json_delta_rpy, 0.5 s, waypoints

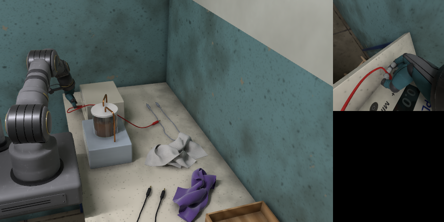R 216 550 26, 33 -37 -87, 0 92 -39, 0, tips 16 30 90, 16 44 91, 5 37 56. Base. Camera 137 -900 836, 29 82 -50, 95 -31 4

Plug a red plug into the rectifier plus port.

{"arm": {"position": {"x": -0.9, "y": -1.1, "z": 0.8}, "rotation": {"roll": 0.0, "pitch": -0.1, "yaw": -0.2}, "grip": 0.16, "thumb": {"thumb_x": -1.6, "thumb_y": -9.2, "thumb_z": 1.3}, "index": {"index_x": -1.9, "index_y": 13.9, "index_z": 0.1}, "middle": {"middle_x": 0.0, "middle_y": -0.6, "middle_z": 4.5}}}
